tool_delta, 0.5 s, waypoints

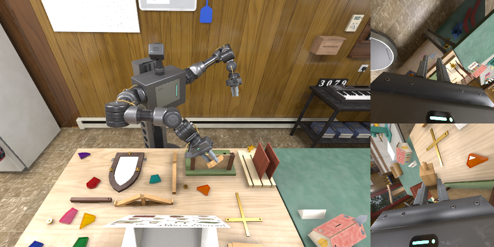R 141 639 529, 66 71 -24, -71 70 11, 23. L 387 628 1155, 22 91 -35, 56 -41 -72, 21. Base. Camera 882, 1 62 79, 100 -1 0

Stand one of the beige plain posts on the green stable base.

R417454492519501430477 L500500500 B500500500
